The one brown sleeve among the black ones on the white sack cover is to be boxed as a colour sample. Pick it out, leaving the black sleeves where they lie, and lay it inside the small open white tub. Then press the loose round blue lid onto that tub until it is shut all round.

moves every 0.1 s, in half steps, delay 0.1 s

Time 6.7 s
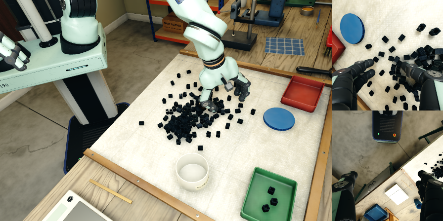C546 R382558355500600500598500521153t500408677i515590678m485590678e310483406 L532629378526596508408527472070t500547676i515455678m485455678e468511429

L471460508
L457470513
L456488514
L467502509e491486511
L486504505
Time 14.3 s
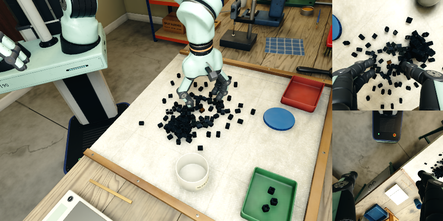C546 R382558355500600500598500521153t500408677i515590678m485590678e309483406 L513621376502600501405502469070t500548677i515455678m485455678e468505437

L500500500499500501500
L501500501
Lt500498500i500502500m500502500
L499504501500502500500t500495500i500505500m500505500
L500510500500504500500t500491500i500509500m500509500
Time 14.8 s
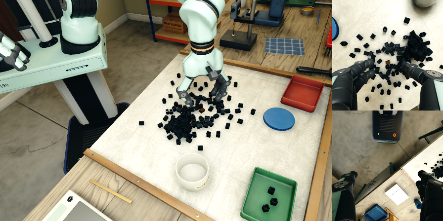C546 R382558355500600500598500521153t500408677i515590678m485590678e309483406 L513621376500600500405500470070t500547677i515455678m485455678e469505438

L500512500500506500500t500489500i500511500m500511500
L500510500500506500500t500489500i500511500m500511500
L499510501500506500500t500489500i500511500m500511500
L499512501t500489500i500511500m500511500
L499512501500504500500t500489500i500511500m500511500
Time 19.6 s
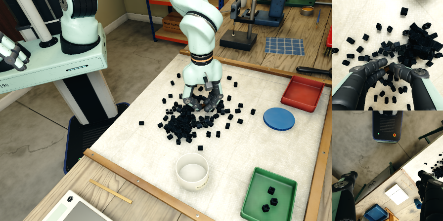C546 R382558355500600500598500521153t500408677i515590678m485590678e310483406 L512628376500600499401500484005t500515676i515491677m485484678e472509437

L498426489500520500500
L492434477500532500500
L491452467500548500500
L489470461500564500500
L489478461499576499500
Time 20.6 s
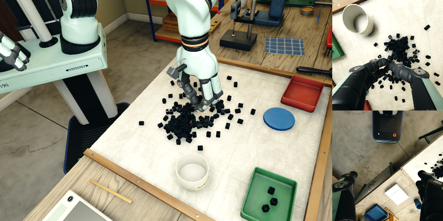C546 R382558355500600500598500521153t500408677i515590678m485590678e309483406 L507608358501600497438503578005t500515676i515491677m485484678e469507435

L486496450499582496500
L483498447499580496500
L483502444500580494500
L482504440500582494500
L482504437500582494500
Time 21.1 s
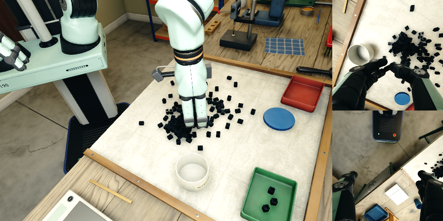C546 R382558355500600500598500521153t500408677i515590678m485590678e309483406 L503607344503600496508504600005t500515676i515491677m485484678e469514428

L482508437500580494500
L482510440500580494500
L482512443500576494500
L485510449500570494500
L489508461500554494500
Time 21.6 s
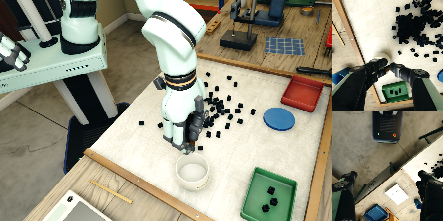C546 R382558355500600500598500521153t500408677i515590678m485590678e309483406 L498610328503600494572502569005t500515676i515491677m485484678e467525415

L494506473499536496500
L496504487499518499500
L499500496
hold
hold
L505506490
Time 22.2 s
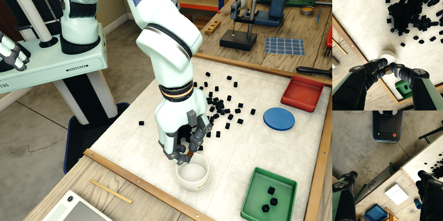C546 R382558355500600500598500521153t500408677i515590678m485590678e309483406 L497611323504600493586500550005t500515676i515491677m485484678e465530411

L511514482
L512524478501500501500
L512528481
L509530486
L504530493
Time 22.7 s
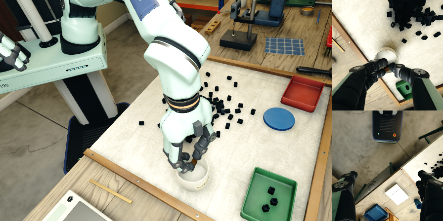C546 R382558355500600500598500521153t500408677i515590678m485590678e309483406 L499615319503600494586501550005t500515676i515491677m485484678e463538405

L503528497
L500524500
L500514500
hold
hold
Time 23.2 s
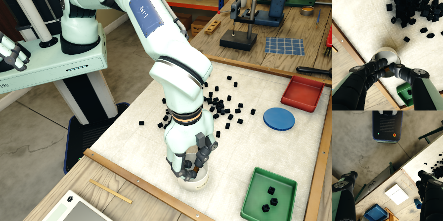C546 R382558355500600500598500521153t500408677i515590678m485590678e309483406 L500622318503600494586500550005t500515676i515491677m485484678e463542404

hold
hold
Lt500499500
Lm500501500
Lt500501500m500499500
Li500499500
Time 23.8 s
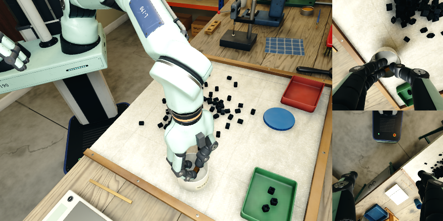C546 R382558355500600500598500521153t500408677i515590678m485590678e309483406 L500622318503600494586500550006t500515677i515491677m485483678e463542404

Lt500501500i500498500m500499500
Lt500501500i500498500m500499500
Lt500503500i500496500m500497500
Lt500504500i500496500m500496500
Li500493501m500498500
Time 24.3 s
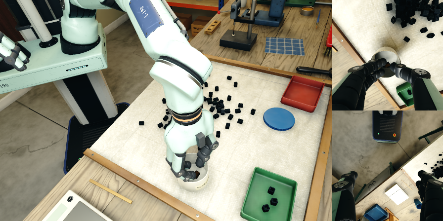C546 R382558355500600500598500521153t500408677i515590678m485590678e309483406 L500622318503600494586500550011t500518677i515488677m485481678e463542404

hold
Lm500502500
Li500498500
hold
hold
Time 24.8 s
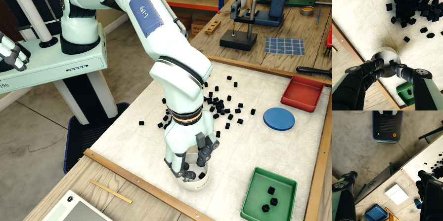C546 R382558355500600500598500521153t500408677i515590678m485590678e309483406 L500622318503600494586500550017t500520677i515481678m485481678e463542404

L499492501t500503500i500497500m500497500
L499482501t500507500i500493500m500494500
L499468501t500510500i500490500m500491500
L503458503501498499500t500511500i500489500m500489500
L518452513499488496500t500511500i500489500m500488500
L536454527495478491500t500511500i500489500m500488500e521452540
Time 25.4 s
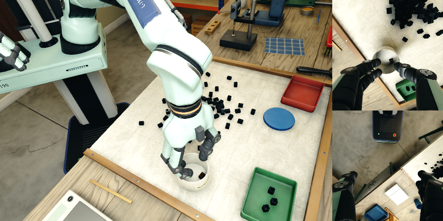C546 R382558355500600500598500521153t500408677i515590678m485590678e309483406 L500616318504600494586500551036t500530677i515472678m485472678e462539404

L564472545491470487500t500511500i500488500m500489500
L584492558488464484500t500511500i500488500m500489500
L593504564488462484500t500510500i500490500m500490500
L593504564485462484500t500506500
L593504564484460485500
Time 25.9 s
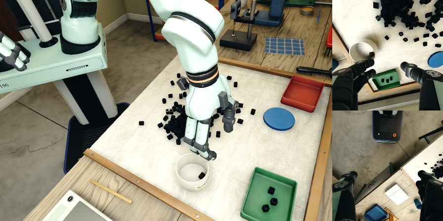C546 R382558355500600500598500521153t500408677i515590678m485590678e310483406 L518610330518598488568496573070t500547677i515455678m485455679e470526418

L593504564481462485500
L591510563481464485500
L591514563482466487500e525490548
L593522561486476491500
L591530560490486495500
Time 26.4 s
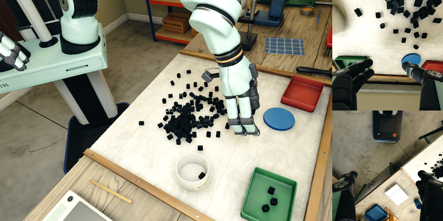C546 R382558355500600500598500521153t500408677i515590678m485590678e309483406 L543612346536592482539503592075t500550677i515452678m485452679e477520432

L586534557493490496500
L579532552493490496500
L559524540494492497500
L539516527496494498500
L519508512
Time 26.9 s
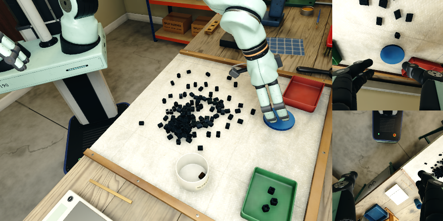C546 R382558355500600500598500521153t500408677i515590678m485590678e309483406 L565620360541589480529508595075t500550677i515452678m485452679e485526439

hold
hold
hold
hold
L509514497499500499500
L514530495
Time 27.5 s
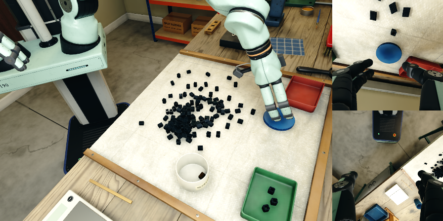C546 R382558355500600500598500521153t500408677i515590678m485590678e309483406 L568621362542589479528509596075t500550677i515452678m485452679e486527440

L514538495
L510534496
L504530499
L501526501
L500516500
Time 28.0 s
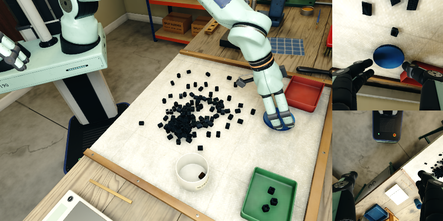C546 R382558355500600500598500521153t500408677i515590678m485590678e309483406 L570630361542588479528510596075t500550677i515452678m485452679e488534438

hold
hold
L500502500500502500500
hold
hold
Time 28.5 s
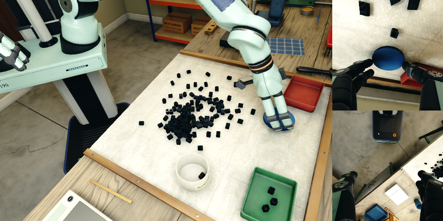C546 R382558355500600500598500521153t500408677i515590678m485590678e309483406 L570632361542588479529509595075t500550677i515452678m485452679e488535437

L500500500t500498500i500502500m500502500
Lt500495500i500505500m500505500
Lt500491500i500509500m500509500
Lt500489500i500511500m500511500
Lt500488500i500501500m500511500
Lt500499499i500501499m500500499
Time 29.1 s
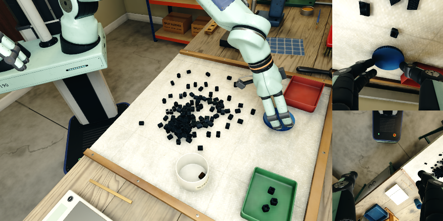C546 R382558355500600500598500521153t500408677i515590678m485590678e309483406 L570631361542588479529509595059t500541677i515458678m485461679e488535437

Lt500497499i500504499m500500499
Lt500495498i500508499m500501499
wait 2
L499488499
L493476496
L478462485500502500500
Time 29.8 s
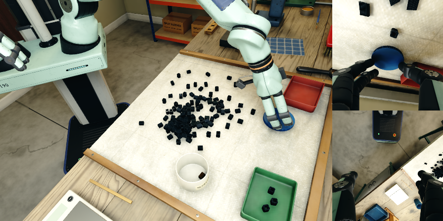C546 R382558355500600500598500521153t500408677i515590678m485590678e309483406 L570631361542588479529509595057t500540676i515456678m485465677e488535438

L458456476500506500500
L440448463500510500500
L428440455501512501500
L420440449501514501500e472454496
L417446449501514501500e472460496
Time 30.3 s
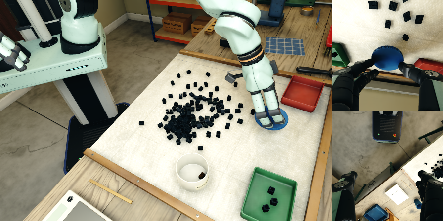C546 R382558355500600500598500521153t500408677i515590678m485590678e310483406 L558619353540588476535510593057t500539676i515456678m485465677e482524437

L413458448501518501500e475468491
L409470443501522501500
L406484440501526501500
L406494440501528501500
L404502442499528501500
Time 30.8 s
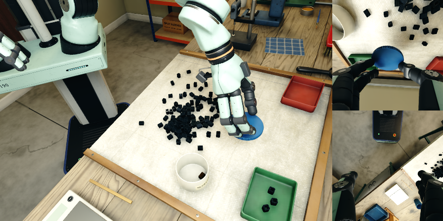C546 R382558355500600500598500521153t500408677i515590678m485590678e310483406 L534609339535589470551509585057t500539676i515456678m485465677e475515435

L406504443499526501500
L407502444500526500500
L413502445499524499500
L428504455497520500500
L447504467497516500500e499506490
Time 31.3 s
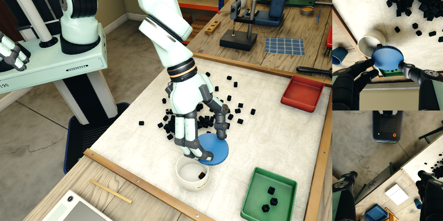C546 R382558355500600500598500521153t500408677i515590678m485590678e310483406 L509609323527589462570509570057t500539676i515456678m485465677e470514429

L461508476497512500500
L471510483
L482506489500502500500
hold
L501500501
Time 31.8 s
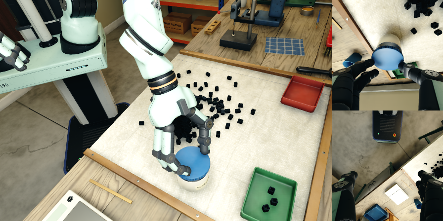C546 R382558355500600500598500521153t500408677i515590678m485590678e310483406 L499611317524588459576509564057t500539676i515456678m485465677e469515426

hold
L501500501501500501500
L504506499507502504500
L507512499511502509500
L506518497512502510500
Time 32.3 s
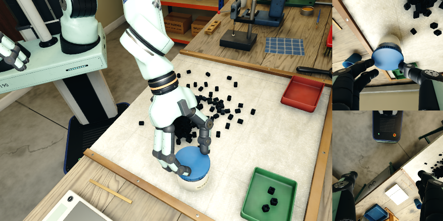C546 R382558355500600500598500521153t500408677i515590678m485590678e309483406 L499612317522589461577509564057t500539676i515456678m485465677e469516425

L503518497510500507500
L500516497507500504500
L499512499
L497508503500500500500
L496504507
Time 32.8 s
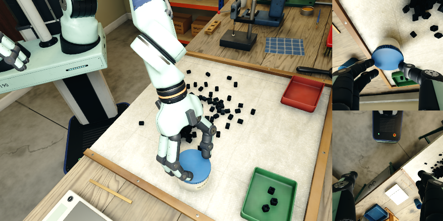C546 R382558355500600500598500521153t500408677i515590678m485590678e309483406 L500616316516593467576509564057t500539676i515456678m485465677e471522421

L497500508
L497500508499500499500
L497504506494500497500
L498506504490500495500
L498506504488500493500
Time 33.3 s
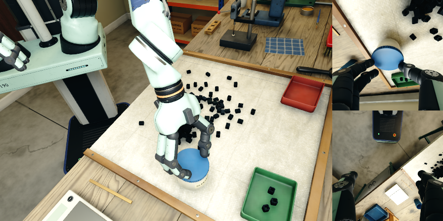C546 R382558355500600500598500521153t500408677i515590678m485590678e309483406 L499617318518592466577509564057t500539676i515456678m485465677e471520423

L497508503486500491500
L496506501490500495500
L497502500496500498500
L500502500
hold
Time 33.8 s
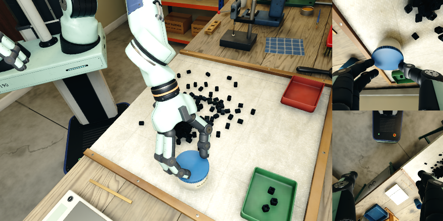C546 R382558355500600500598500521153t500408677i515590678m485590678e309483406 L499618319522588458577511563056t500539676i515456678m485465677e470516426

hold
L500508500
L500512500
L499518501
L500524500
L500528500
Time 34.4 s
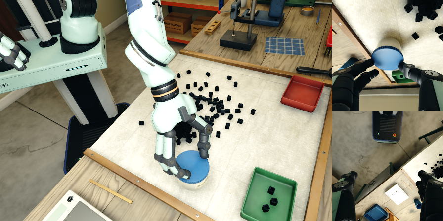C546 R382558355500600500598500521153t500408677i515590678m485590678e309483406 L499618319523587457577511563056t500539676i515456678m485465677e470517426

L500532500
L499538501
L499542501
L499548501
L499550501
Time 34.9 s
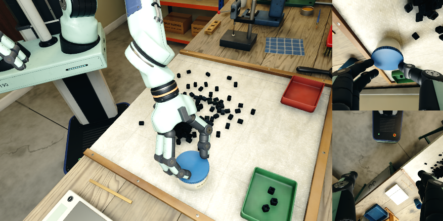C546 R382558355500600500598500521153t500408677i515590678m485590678e309483406 L499619319524587456577510563056t500539675i515455678m485465677e470517426

L499552501
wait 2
L499550501
L500544500
L500538500
L500532500
